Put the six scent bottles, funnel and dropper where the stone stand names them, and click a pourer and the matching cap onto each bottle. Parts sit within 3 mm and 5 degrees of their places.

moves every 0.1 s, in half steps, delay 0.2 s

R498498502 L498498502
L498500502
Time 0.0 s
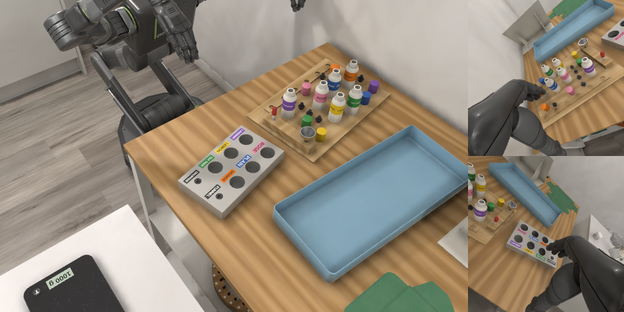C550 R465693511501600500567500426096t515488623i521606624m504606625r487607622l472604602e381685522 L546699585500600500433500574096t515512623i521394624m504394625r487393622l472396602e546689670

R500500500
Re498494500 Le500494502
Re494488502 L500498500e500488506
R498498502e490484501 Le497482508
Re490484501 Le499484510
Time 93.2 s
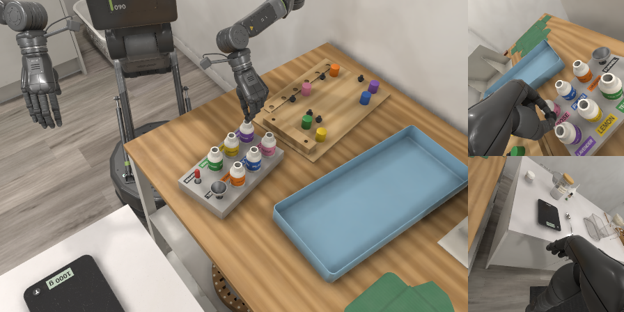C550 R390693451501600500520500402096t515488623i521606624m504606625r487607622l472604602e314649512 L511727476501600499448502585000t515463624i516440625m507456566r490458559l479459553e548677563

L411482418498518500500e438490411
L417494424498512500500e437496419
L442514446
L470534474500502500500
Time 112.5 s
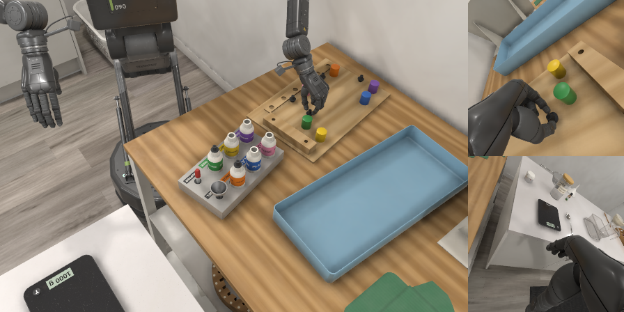C550 R390693451501600500520500402096t515488623i521606624m504606625r487607622l472604602e314649512 L569762518500600500430500572005t515468624i515439626m506457574r490460566l478461560e554677606

Lt499500500i500502499
Lt500495499i500505498m500500499r500499499l501499499
L498494500t501494498i501506497m501500497r500500497l501500497
L496472500t501492498i501507498
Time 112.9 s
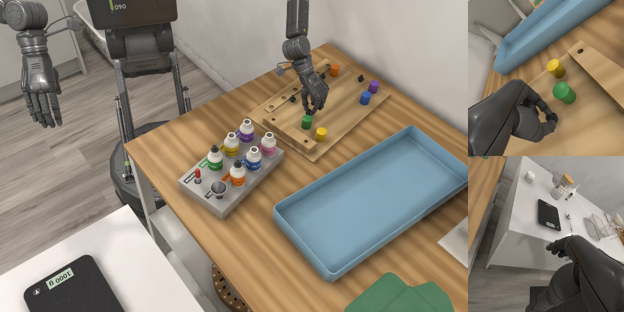C550 R390693451501600500520500402096t515488623i521606624m504606625r487607622l472604602e314649512 L569763518500600500430500572002t515467625i516443626m506457574r490460566l478461560e554677606

L492446495m500500497r500500497l500500497
L473424482m500500497r500500497l500500497
L454416469500502500500m500500497r500500497
L431422453500506500500m500500497r500500497l500499498
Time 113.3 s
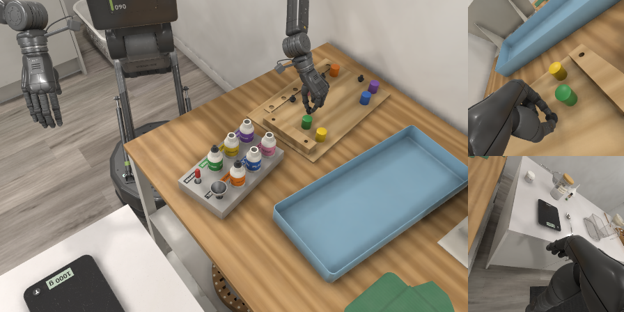C550 R390693451501600500520500402096t515488623i521606624m504606625r487607622l472604602e314649512 L569758518500600500430500572001t515466624i516443626m507457571r490460563l479461557e554676607

L420436444500510500500
L412450438500512500500m500500497r500499499l500499499e506508442
L410458436500514498500e505502434
L408462433500518498500
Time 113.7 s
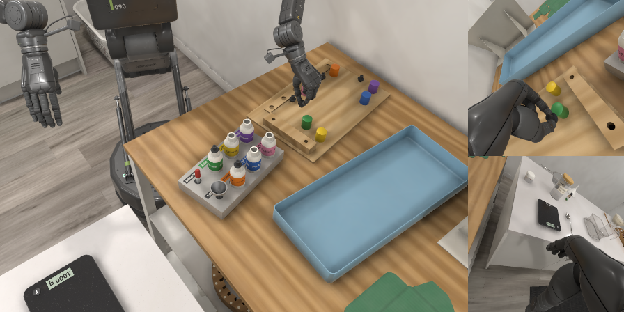C550 R390693451501600500520500402096t515488623i521606624m504606625r487607622l472604602e314649512 L557744510500600500433500574001t515466624i516443626m506457568r490460560l479460554e554676604

L406464433498520500500m500499499r499499499l500499499
L406466435498522500500
L406466435498522500500
L404466435500522500500
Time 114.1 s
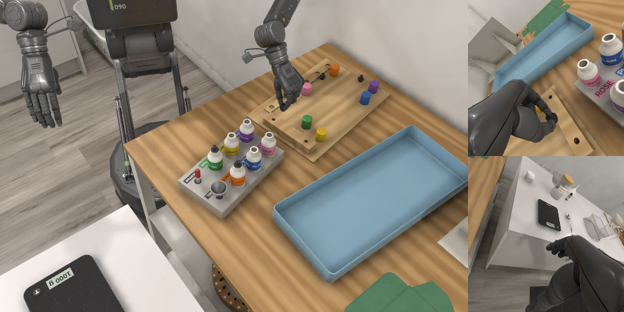C550 R390693451501600500520500402096t515488623i521606624m504606625r487607622l472604602e314649512 L540737497501600499441501581001t515466624i516443626m507456565r490459559l478460553e554677591

L406466435498520500500
L406466435498518500500
L408470435498514500500e468490408
L408472435498510500500
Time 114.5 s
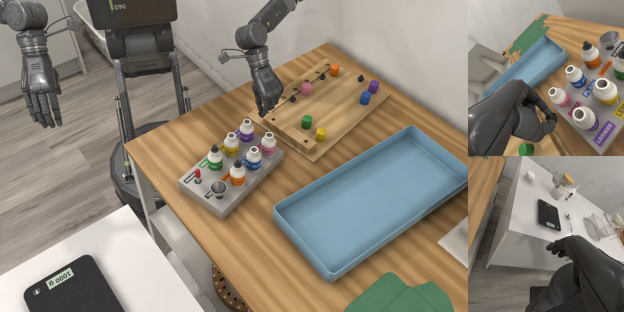C550 R390693451501600500520500402096t515488623i521606624m504606625r487607622l472604602e314649512 L522731484501600499454501589002t515466624i516443626m507456565r490459558l478459553e552678575

L416478442498508498500
L437496460
L465514478500502500500
L488518493
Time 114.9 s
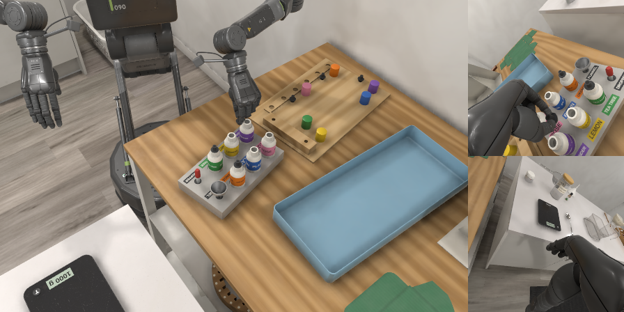C550 R390693451501600500520500402096t515488623i521606624m504606625r487607622l472604602e314649512 L505726472501600498461502592002t515466624i516443626m507456565r490459558l478459553e545676557

hold
hold
hold
hold
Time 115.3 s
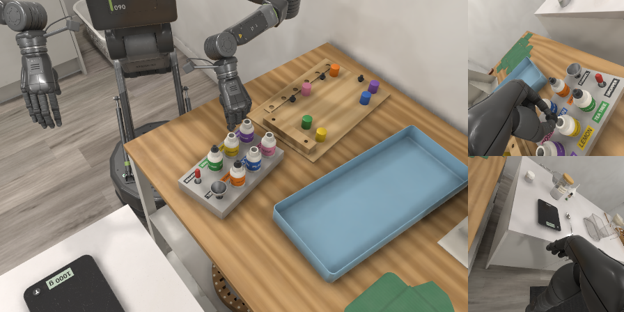C550 R390693451501600500520500402096t515488623i521606624m504606625r487607622l472604602e314649512 L500728468501600498461502592002t515466624i516443626m507456565r490459558l478459553e542678553

hold
hold
L502498504
hold
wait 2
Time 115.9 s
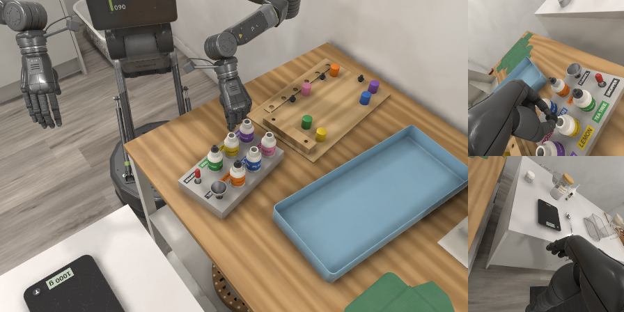C550 R389693451501600500520500402096t515488623i521606624m504606625r487607622l472604602e314649512 L500728468501600498461502592002t515466624i516443626m507456565r490459558l478459553e543678553

L500508500
L502518498
L502524498
L500520500
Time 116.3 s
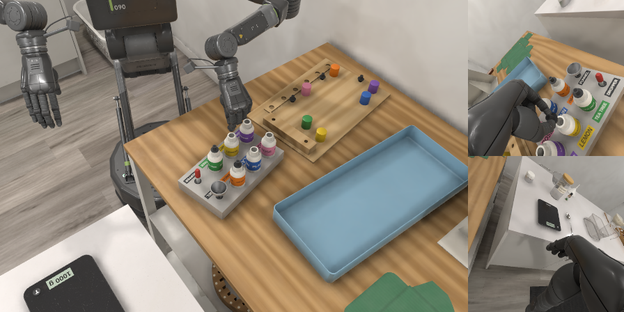C550 R389693451501600500520500402096t515488623i521606624m504606625r487607622l472604602e314649512 L501729468501600498461502592002t515466624i516443626m507456565r490459558l478459553e543678553

L498518502
L500516502
L500516502
L500512502t502493498i501506498r500499499
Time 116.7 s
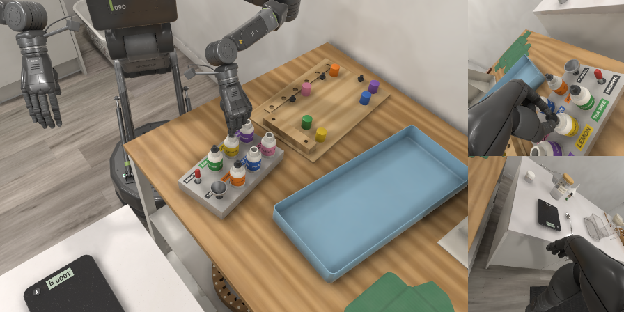C550 R390693451501600500520500402096t515488623i521606624m504606625r487607622l472604602e314649512 L501734468501600498462502592002t515466624i516443626m507456565r490459558l478459553e542680553

L500508502
L500502502
hold
hold
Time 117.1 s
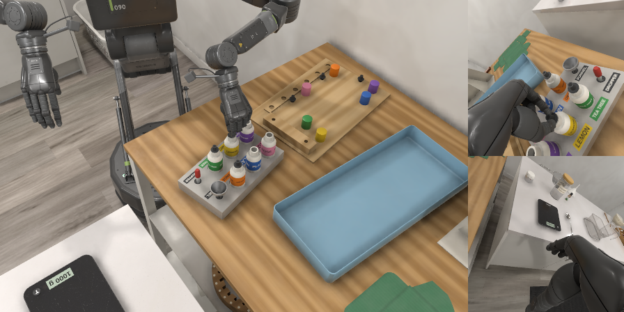C550 R390693451501600500520500402096t515488623i521606624m504606625r487607622l472604602e314649512 L501736468501600498461502592002t516466624i516443626m507455565r490458558l478459552e542682553

L500508502t501491498i501508498
L500518502t501486495i502513495
L500528502t502483494i503516494m500500499
L500536502r500499499l500500499
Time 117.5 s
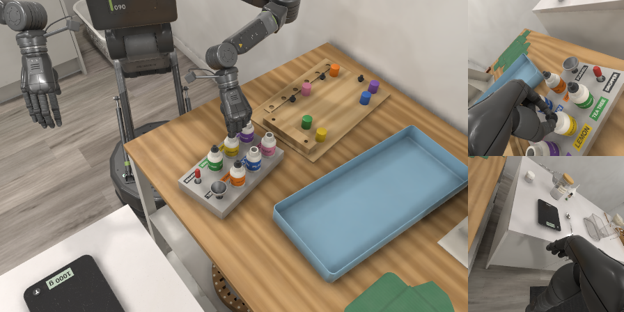C550 R389693451501600500520500402096t515488623i521606624m504606625r487607622l472604602e314649512 L501737468501600497461503592001t516466624i516443626m507455565r490458558l478459552e542682553

L502542504t501484495i503517493m500500498r500499498
L502546504
hold
hold
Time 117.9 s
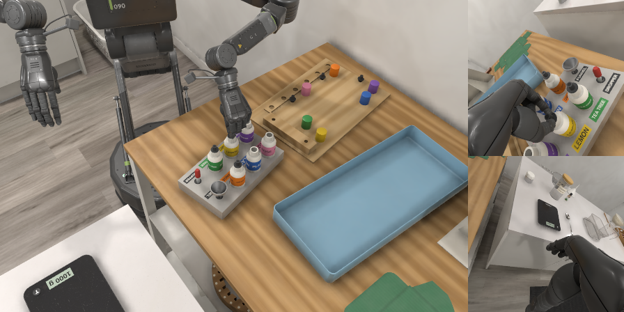C550 R389692452501600500520499402096t515488623i521606624m504606625r487607622l472604602e314649512 L501737468501600496461504592001t515465624i516444626m507455564r490457557l478459552e542683553

L504546502
hold
hold
L504526504e500498500
L504506504t501488496i502513495
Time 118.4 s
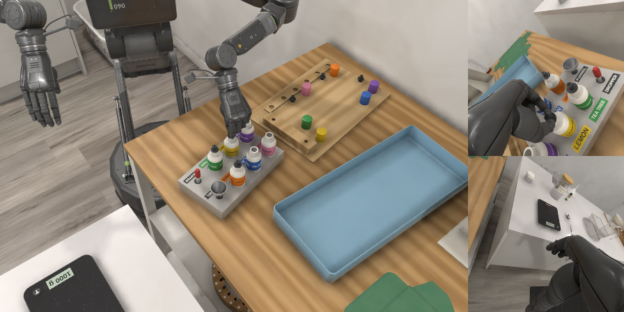C550 R389692452501600500520500402096t515488623i521606624m504606625r487607622l472604602e314649512 L500737468501600496461504592001t515466624i516444625m507455563r490457556l478459551e542683553

L502498502t501496499i501505499
L502494502t500501500i500499500
L502494504t500501500i500498500
L502492506t500499500i500500499
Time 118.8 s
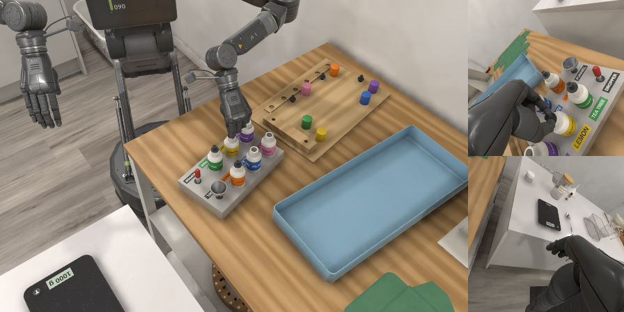C550 R389693451501600500520500402096t515488623i521606624m504606625r487607622l472604602e314649512 L501737468501600498461502592001t515466624i516444625m507455563r490457556l478459551e542682553

L501474508t500499500i500500499
L509454515t500503500i500497500
L531456538500496500500t500506500i499492500m500500503r500501502l500500502
L553476568500490500500t500505500m500500505r500502506l501503503
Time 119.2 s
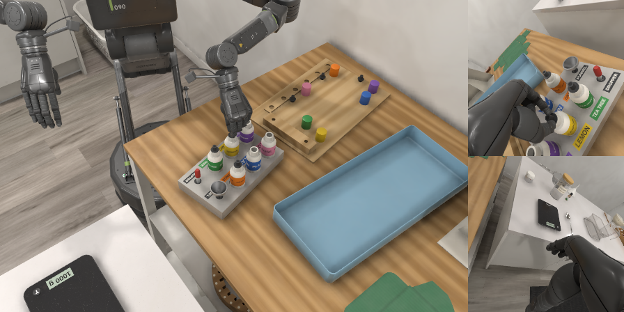C550 R389693451501600500520500402096t515488623i521606624m504606625r487607622l472604602e314649512 L501736468501600498461502592003t515467624i516442625m507455563r490457556l478459551e542681553

L568502587500484502500t500501500i499496500m500501504r500501505l501502505
L570514591500478502500m500501507l500501503
L572524589502472500500r500500502l500500502
L570526587502468500500m499500505r500500502l501500502e522492582
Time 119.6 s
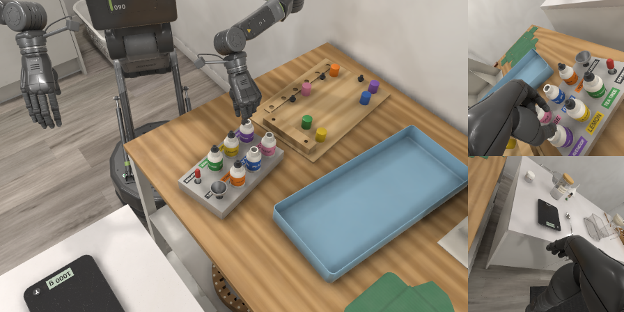C550 R389693451501600500520500402096t515488623i521606624m504606625r487607622l472604602e314649512 L509730479501600497456503590012t515472624i515435625m507456567r490459561l478461555e548679565

L568530587502464500500r500500502l501500502
L566528585502462500500m500500502r500500502
L566530587502462500500r500500502l500500502
L568530587502462500500
